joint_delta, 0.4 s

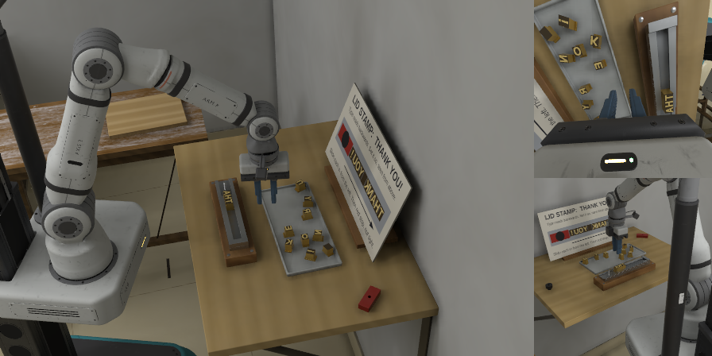R joints -17 15 113 0 52 -83, 494 130 85, 0 0 -100, -98 -17 0, 22. Torso joints 413. Camera 725 -1154 1242, -13 75 -64, 99 13 -5

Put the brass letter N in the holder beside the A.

R567624347501524517500
